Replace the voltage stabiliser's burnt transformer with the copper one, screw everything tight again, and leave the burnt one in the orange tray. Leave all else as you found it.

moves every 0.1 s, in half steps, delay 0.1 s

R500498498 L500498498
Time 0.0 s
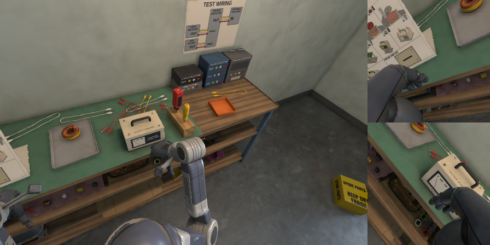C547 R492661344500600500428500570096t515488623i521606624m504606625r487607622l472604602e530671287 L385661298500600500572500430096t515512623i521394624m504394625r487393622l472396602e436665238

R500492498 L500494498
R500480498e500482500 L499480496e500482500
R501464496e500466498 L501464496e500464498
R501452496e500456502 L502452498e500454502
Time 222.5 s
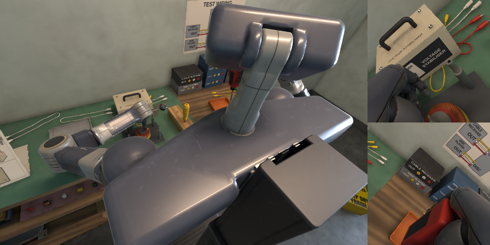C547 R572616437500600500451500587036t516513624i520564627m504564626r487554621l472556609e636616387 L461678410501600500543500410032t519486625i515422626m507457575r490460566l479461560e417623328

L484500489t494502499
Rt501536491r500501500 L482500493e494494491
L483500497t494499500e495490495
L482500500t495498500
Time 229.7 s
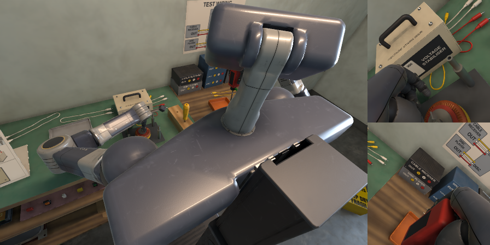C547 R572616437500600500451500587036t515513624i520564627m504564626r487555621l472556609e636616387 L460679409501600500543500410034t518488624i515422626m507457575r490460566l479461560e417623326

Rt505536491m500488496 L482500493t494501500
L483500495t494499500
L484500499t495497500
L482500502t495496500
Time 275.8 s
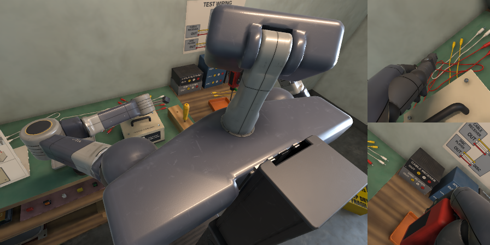C547 R571616437500600500451500587036t517513624i522564627m505564627r488555621l472556609e636616387 L462655407494599513543514411000t565405580i523434596m505433601r488438596l467393600e414607328

hold
L500498498
hold
hold
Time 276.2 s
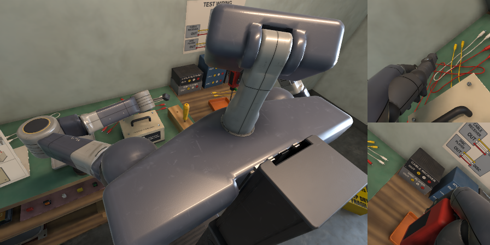C547 R571616437500600500451500587036t517513624i522564627m505564627r488555621l472556609e636616387 L462653407494599513543514411000t565405580i523434596m505433601r488438596l467393600e413604329

Lt499499499i500493508m500497504r500499501
Lt497496497i501474519m500479517r500490510l499499499
Lt495494496i503441511m500449519r499467520l498497498
Lt498495496i504433491m500427500r496435509l495488490
Lt495496497m500438483r496437495l495486488
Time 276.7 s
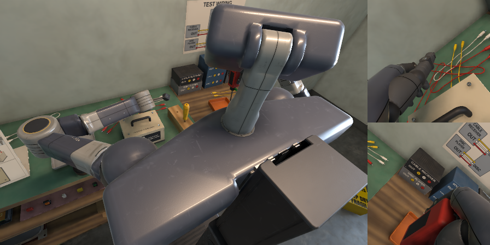C547 R571616437500600500451500587036t517513624i522564627m505564627r488555621l472556609e636616387 L462653407494599513543514411000t562401577i524404616m504409620r487425609l466393601e413604329

Lt494497499i501483489m500471486r497459485
Li500496497m500493494r499487491l498496496
Lt499502502i497506507m500509506r499497497l499498497
Lt500514509i491535524m499547519r500518511l500506505
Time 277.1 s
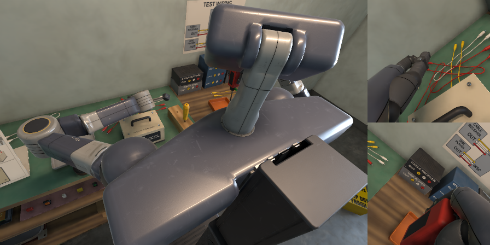C547 R571616437500600500451500587036t517513624i522564627m505564627r488555621l472556609e636616387 L462653407494599513543514411027t556397575i526358599m504351607r483361603l461380589e413604329

Lt493528513i490567528m500590500r503569513l505541516
Lt481540509i494577517m502588467r507594479l513573496
Lt470544497i500560501m503553453r507572453l515568467
Lt476532495i501529497r504528454l504536458
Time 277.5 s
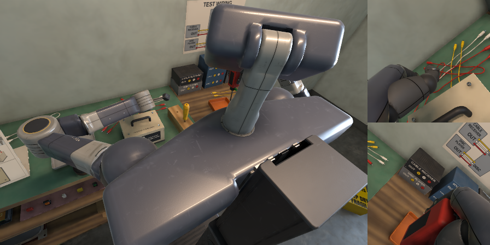C547 R571616437500600500451500587036t517513624i522564627m505564627r488555621l472556609e636616387 L462653407494599513543514411000t546423588i516421629m504440609r486432614l473425604e413604329

Lt487517496i500506499l505508473
Lt493506498i500502500m500501494r500500493l503501490
R493496497500502500500 L500496498504498499500t498502498i501504499r500500497l501500496
R467496497502508500500 L507482503516488489500t498502498i500503499l501500498
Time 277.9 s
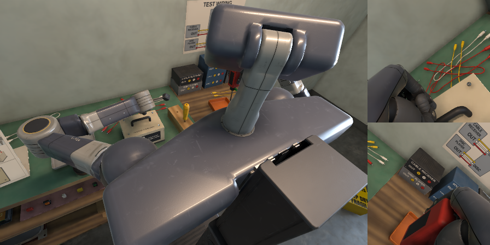C547 R571616437500600500452500588036t517513624i522564627m505564627r488555621l472556609e636615387 L462653407494599513543515411000t523454582i517449625m506456576r490460567l477461561e413604329

R438496498504514499500 L518466507530476478500i500502499
R412494499504522501500 L522454510542466467500
R398494498504526501500e450440573 L527446511547460462500e515548513
R394494499504526501500t504536490e444414568 L531444512551458461500i500498501e526548529
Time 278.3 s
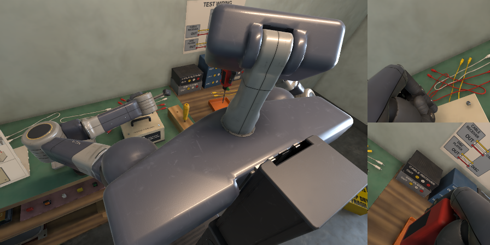C547 R556616438500600502463498593036t517513624i522564627m505564627r488555621l472556609e628607400 L467645410508592538564524427000t522456580i518454624m506457574r490460566l478461559e415613329

R396494499506526501500e430414567 L535446513551458461500i500498501e537552542
R398494498506526501500e411420565 L538450515551458461500e547552552
R396496499504526501500e396430560 L540454516550460463500e559546561
R396494499504528501500e379452555 L545464521537470472500e562528565
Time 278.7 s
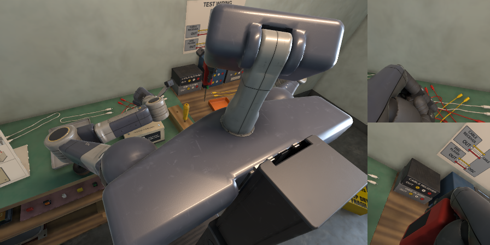C547 R536616438501600505480495598036t518513624i522564627m505564627r488555621l472556609e616593411 L474634415514571569587524457000t521456580i518453624m506457574r490460566l478461559e421622336

R396494499505528503500e372462544 L552476526521482483500e562512565
R394496499507526503500e375454527 L550486525511490492500e554502554
R396494499506526501500e372456514 L540494518
R404492497504524501500e379478506 L522498510
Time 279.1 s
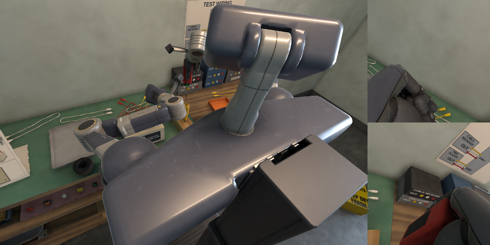C547 R510616439501600509503491600036t518513624i522564627m505564627r488555621l472556609e581580421 L486628421511554583596517476000t521456580i518452624m506457574r490460566l478461559e436625352

R414494497504520501500e394492499
R432496497504516501500e417496494
R453496497502512502500e439498492
R477496497t501536491e466500495
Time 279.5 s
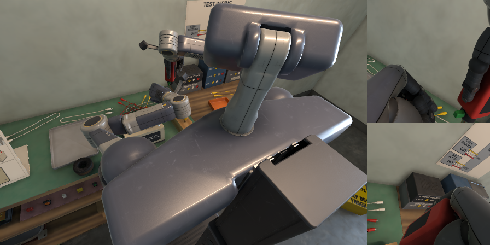C547 R494615440502599511516489598036t518513624i522564627m505564627r488555621l472556609e565578420 L487628422511554583596517476000t521456580i518452624m506457574r490460566l478461559e437625352

Re489500498
hold
L502498498
hold
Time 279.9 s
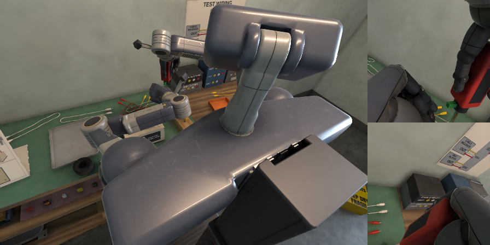C547 R491615440502599511519489598036t517513624i522564627m505564627r488555621l472556609e561578420 L487628422511554583596517476000t521456580i518452624m506457574r490460566l478461559e437625352

hold
L502500512
L505500525
L507498527
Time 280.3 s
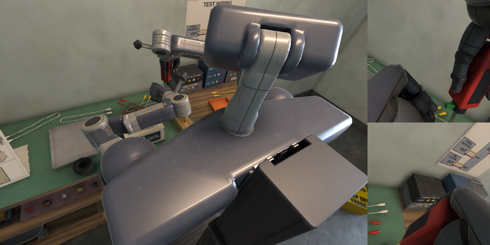C547 R491615439502599511519489598036t517513624i522564627m505564627r488555621l472556609e562578420 L487628424511554583596517476000t521456580i518452624m506457574r490460566l478461559e437625353

L506498521
L505498515
R504496497 L504498509
R515496503498492500500 L502498500i499499500
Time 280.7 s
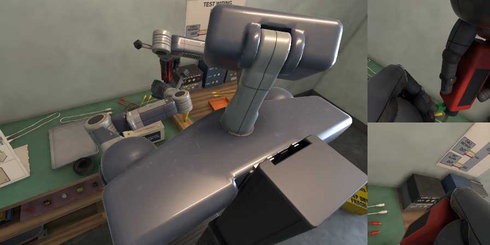C547 R491615440502599511519489598036t517514624i522565627m505564627r488555621l472556609e562578420 L489628430511554583596517476000t521456580i518453624m506457574r490460566l478461559e440625355

R529496514496484499500 L497498486
R543498522494476499500 L493500467i500499500e483500487
R548498525492472502500 L491500457
R550498525492472500500 L494498469i500498501
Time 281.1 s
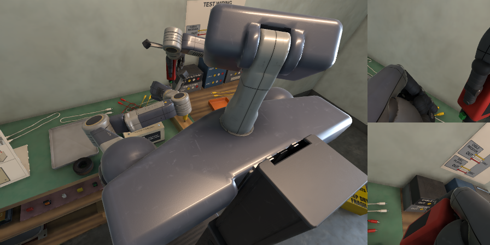C547 R499616444501600507502493600036t517514624i522565627m505564627r488555621l472556609e576580421 L487627424511554583596517476000t521456580i518455624m506457574r490460566l478461559e437625353

R547496523492472500500e575514497
R543496522494474501500e570514494
R539496521494476501500e558514492
R532496516496482499500
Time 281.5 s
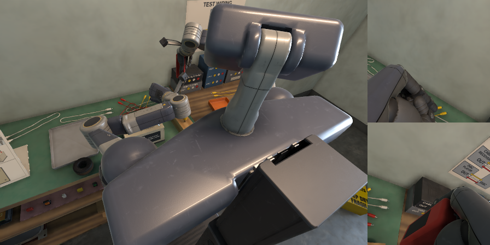C547 R508616449500600502484498599036t517514624i522565627m505564627r488555621l472556609e588583420 L487628423511554583596517476000t521456580i518453624m506457574r490460566l478461559e437625352

R522496510498488500500
R511496502498492500500
hold
hold
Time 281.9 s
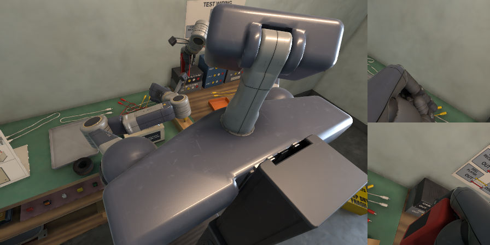C547 R512615451500600500476500597036t517514624i522565627m505564627r488555621l472556609e595585419 L487628423511554583596517476000t521456580i518453624m506457574r490460566l478461559e437625352

L469498480
R495496495 L439500459498502502500e446506444
R478498482502492500500 L425502444491508506500e427498421
R459500469502480502500 L424504436484512509500e424492405
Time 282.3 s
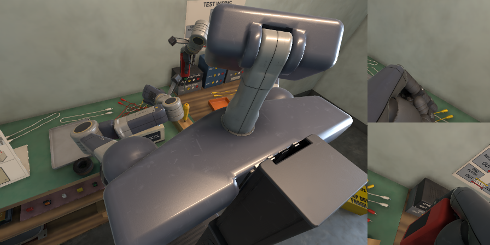C547 R510616450500600500473500596036t517514624i522565627m505564627r488555621l472556609e594585420 L477628416512557581595518473000t521456580i518453624m506457574r490460566l478461559e427626342

R445500460503472504500 L427508433478516511500e430486394
R438500455503468505500 L431510430474518513500e434480383
R434502454503468505500 L433510430474520513500e446478372
R434502454503468504500 L433510430474520513500e460478363
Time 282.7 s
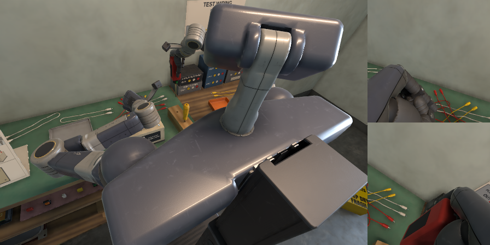C547 R499616443497600502455497589036t517514624i522565627m505564627r488555621l472556609e590586421 L463631403515570570589521459000t521456580i518453624m506457574r490460566l478461559e415623323

R436500456505466503500 L431510430475520515500e475472358
R436500456505466505500 L431510430473520516500e488464360
R436502456503468505500 L433510430472518514500e501462361
R438504457503468505500 L433510432474518513500e517460370
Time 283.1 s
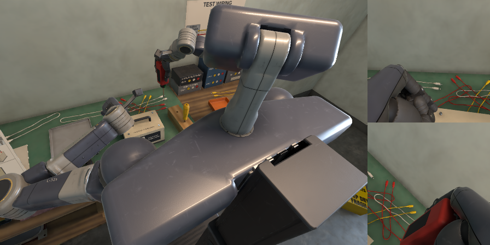C547 R484617433493600504434493575036t517514624i522565627m505564627r488555621l472556609e582589423 L447634387516584552579520442000t521456580i518453624m506457574r490460566l478461559e409617293

R447512462503470504500 L433510432474520513500e529460380
R459520469503476504500 L433512432474520513500e536462397
R476530480501486504500 L435512431475520515500e541462408
R490534492 L436510433475520515500
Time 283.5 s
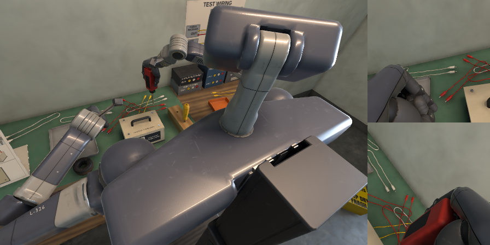C547 R472621426490599504421489560036t517514624i522565627m505564627r488555621l472556609e574592423 L432637371513594532568515428000t521456580i518453624m506457574r490460566l478461559e415609266

R499522496 L438512433472520514500
L438514433472518514500
R504498499 L441510439476518513500
L450510445480516512500
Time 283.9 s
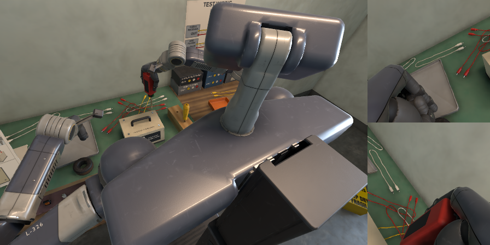C547 R471626425489599504420489559036t517514624i522565627m505564627r488555621l472556609e574595424 L416640355505599510554505416000t521456580i518453624m506457574r490460566l478461559e425601249

L463508457484512509500e513484485
L473504469487508507500
L487500484493506506500
hold
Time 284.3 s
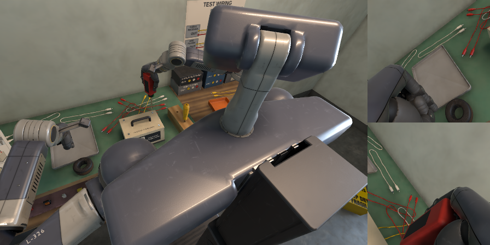C547 R471626425489599504420489559036t517514624i522565627m505564627r488555621l472556609e574596424 L409642348500600500548500413000t521456580i518453624m506457574r490460566l478461559e427599246

hold
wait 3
R506496501 L506500499
hold
L504498499
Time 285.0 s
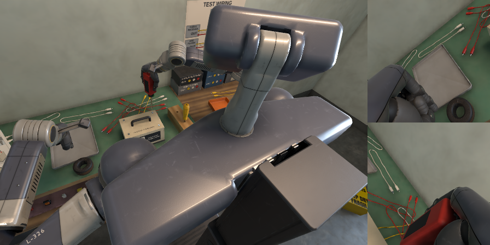C547 R472626426489599504420489559036t517514624i522565627m505564627r488555621l472556609e574596424 L409642348500600500548500412000t521456580i518453624m506457574r490460566l478461559e427599246

hold
hold
R504498497
R504502491
R503508485
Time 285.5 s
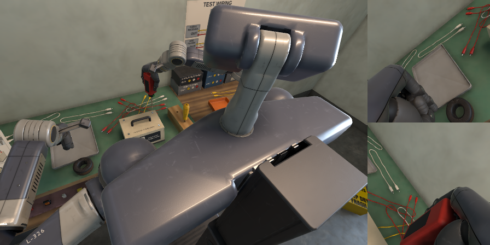C547 R472626425489599504420489559036t517514624i522565627m505564627r488555621l472556609e574596424 L409642348500600500548500412000t521456580i518453624m506457574r490460566l478461559e427599246

R502510489
R503510495
R504510499
R504510499
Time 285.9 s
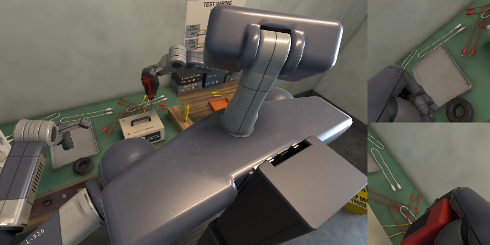C547 R472629424489599504420489559036t517514624i522565627m505564627r488555621l472556609e574598424 L409642348500600500548500412000t521456580i518453624m506457574r490460566l478461559e427599246

R504510499
R502510498
R504514497
R504516499
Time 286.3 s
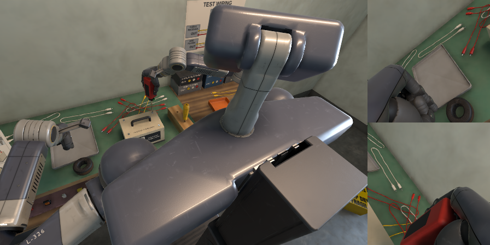C547 R472630423489599504420488559036t516514624i522565627m505564627r488555621l472556609e574599424 L409642347499600500548500412000t521456580i518453624m506457574r490460566l478461559e427599246

R502516502500502498500
R502516502
hold
R504518501
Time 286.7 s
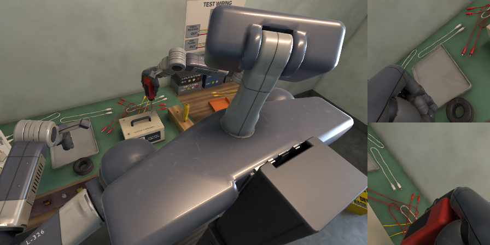C547 R472630424489599504421489560036t516514624i522564627m505564627r488555621l472556609e574599424 L409642348500600500548500412000t521456580i518453624m506457574r490460566l478461559e427599246

hold
hold
hold
hold
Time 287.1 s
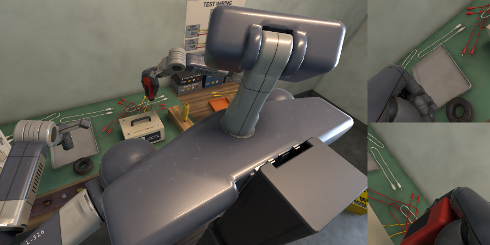C547 R472631424489599504421489560036t516514624i522564627m505564627r488555621l472556609e574599424 L409642347500600500548500412000t521456580i518453624m506457574r490460566l478461559e427599246

hold
R504518499
hold
hold
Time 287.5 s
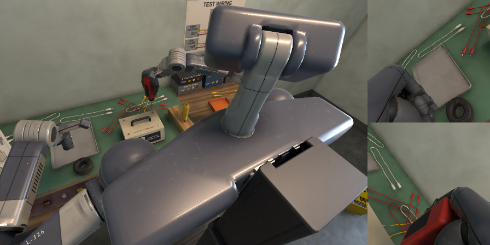C547 R472631424489599504421489560036t516514624i522564627m505564627r488555621l472556609e574599424 L409642348500600500548500412000t521456580i518453624m506457574r490460566l478461559e427599246

hold
Rt504536490
R504518499
hold
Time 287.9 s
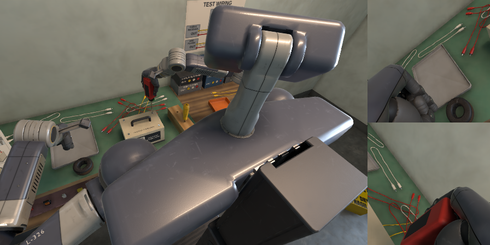C547 R472631424489599504421489560036t517514624i522564627m505564627r488555621l472556609e574599424 L409642348500600500548500412000t521456580i518453624m506457574r490460566l478461559e427599246

R504518499
hold
R506518501498502498500
hold
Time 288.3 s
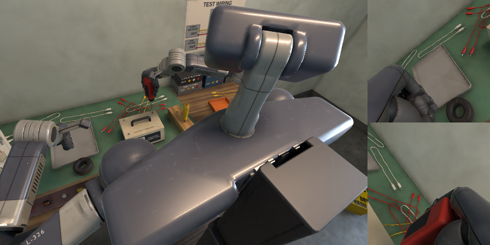C547 R472631424489599504421489560036t517514624i522565627m505564626r488555621l472556609e574599424 L409642347500600500548500412000t521456580i518453624m506457574r490460566l478461559e427599246

R504518499
hold
Rt510535491m499485494
R502498502500500500500t515535491
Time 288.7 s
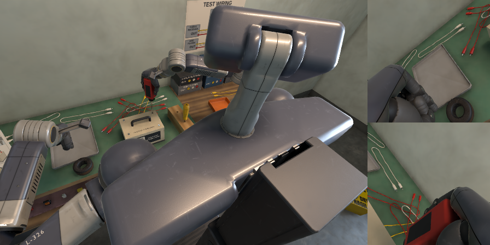C547 R471632423489599504420489559035t507515623i523564627m506567627r488555621l472556609e574600424 L409642347500600500548500412000t521456580i518453624m506457574r490460566l478461559e427599246

hold
Rt518535491i497478491m499482493
Rt519535490
Rt520535490
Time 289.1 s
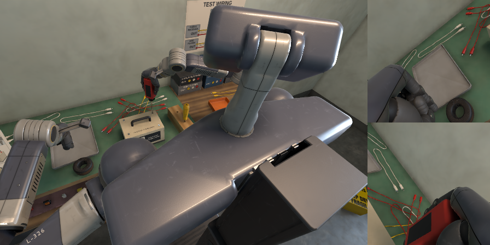C547 R471631423488599503419489558035t507515623i522564626m506567627r488555622l472556609e574600424 L409642348500600500548500412000t521456580i518453624m506457574r490460566l478461559e427599246

hold
R504496499t521536490
R504490499t522536490
R504486499500496500500
R504482499500482500500
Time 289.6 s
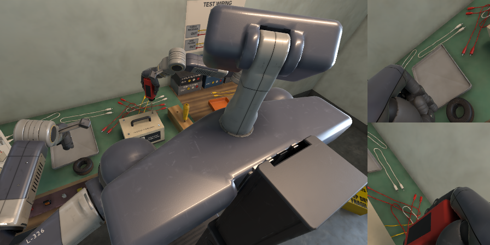C547 R471631424489599503418489556036t510515624i522564626m506567627r488555621l472556609e575600424 L409642348500600500548500412000t521456580i518453624m506457574r490460566l478461559e427599246

R504482497500474500500
R500484498500472500500
R499486496500472502500
R499488496500472502500t514537489m499487494
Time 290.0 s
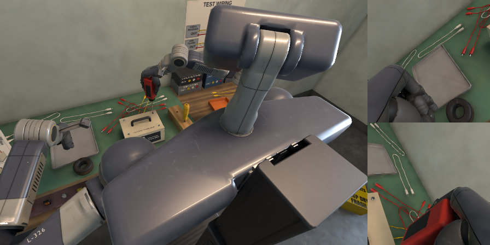C547 R471631424489599501408490538036t518513624i521564626m506564627r488555621l472556609e577603424 L409642348500600500548500412000t521456580i518453624m506457574r490460566l478461559e427599246

R501490496500482502500
R501490496500494502500t508537490m499489495
hold
Rt505537490
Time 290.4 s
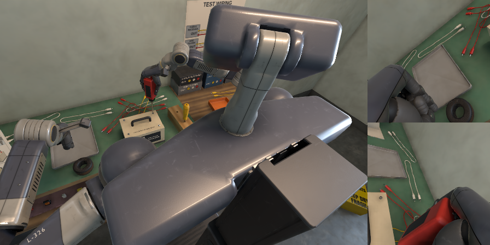C547 R471631423489599500404489526035t522513624i520564626m504562626r488555621l472556609e577605423 L409642348500600500548500412000t521456580i518453624m506457574r490460566l478461559e427599246

R501488496
hold
R502490498t504537490
R501490496500492502500
R499492496500480500500t503537490
R499490496500472500500
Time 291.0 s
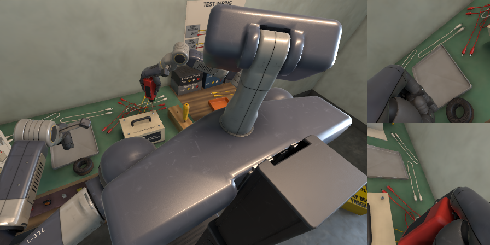C547 R471630423488599499403489521035t524513624i520564626m504561626r488555621l472556609e577606423 L409642348500600500548500412000t521456580i518453624m506457574r490460566l478461559e427599246

R505500497500468500500t498536491m501491496
R504500499500468500500
R504496499500470500500t497536491
R503494495500478500500
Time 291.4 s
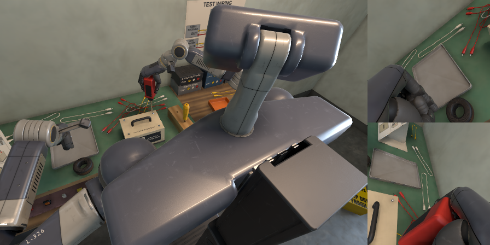C547 R471630423489599497401489498035t523513624i520564626m504562626r488555621l472556609e575609423 L409642348500600500548500412000t521456580i518453624m506457574r490460566l478461559e427599246

Rt497536491
hold
R504498499t496536491
hold
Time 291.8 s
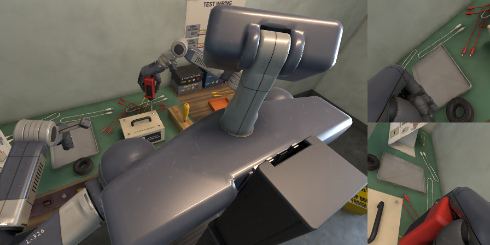C547 R471629422489599496401489491035t521513624i520564626m504562626r488555621l472556609e574609423 L409642348500600500548500412000t521456580i518453624m506457574r490460566l478461559e427599246

R493488497500504498500
R486472491500512500500
R471472486500520500500
R459486480500528500500t498536490m501489495r500499500
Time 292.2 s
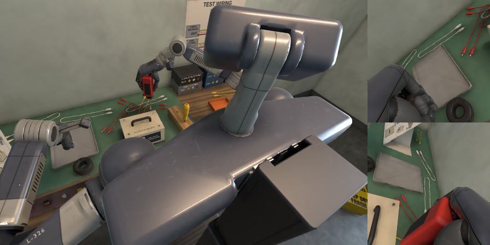C547 R468626422489599497401489497036t519513624i520564626m504563626r488555622l472556609e572607423 L409642348500600500548500412000t521456580i518453624m506457574r490460566l478461559e427599246

R452496475500532500500e463468499
R450498475500534500500e456466497
R451496477500534500500t498536491e450470494
R451496477500534500500e447474490
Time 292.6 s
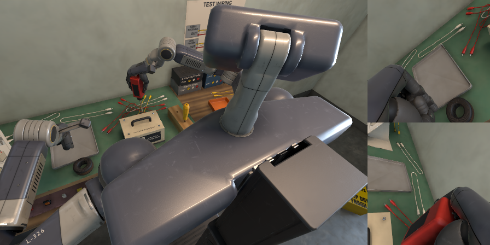C547 R455626416489599499404490524036t516513624i520564626m505564626r488555622l472556609e561599423 L409642348499600500548500412000t521456580i518453624m506457574r490460566l478461559e427599246

R451498477500534500500e440474486
R451498477500534500500e439474482
R455494479500532502500e441478479
R461494479500528502500e442482477
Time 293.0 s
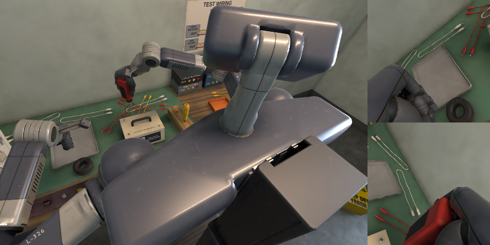C547 R444626412490599502413490548036t514513624i520564626m505564626r488555622l472556609e548594419 L409642348500600500548500412000t521456580i518453624m506457574r490460566l478461559e427599246

R470496484500522502500e453484479
R477496488500518500500
R488496492500510500500
R497496496
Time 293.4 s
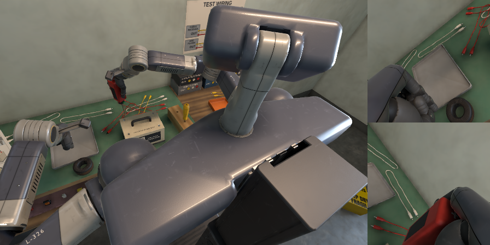C547 R438626409490599503420490559036t514513624i520564626m505564626r488555622l472556609e541592416 L409642348500600500548500412000t521456580i518453624m506457574r490460566l478461559e427599246

Rt503536491i500478492m500487495
hold
hold
R503496495498500502500
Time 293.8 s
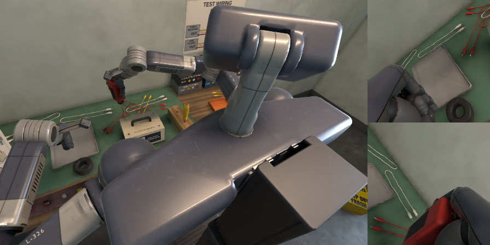C547 R438626409490599503420490559036t514513624i522564627m504564626r488555622l472556609e540591415 L409642348500600500548500412000t521456580i518453624m506457574r490460566l478461559e427599246

R505496495495502505500
R505498497493500506500
R505498497493500506500
R505496495497500505500
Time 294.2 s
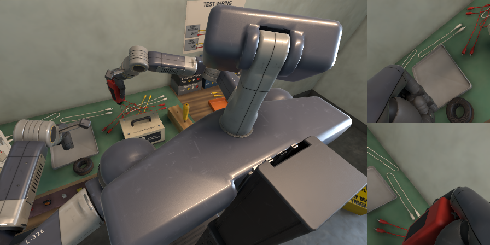C547 R438626409487599499420490560036t514513624i522564627m504564626r488555622l472556609e541593416 L409642348500600500548500412000t521456580i518453624m506457574r490460566l478461559e427599246

hold
hold
hold
R506502499t504536491
R505506497
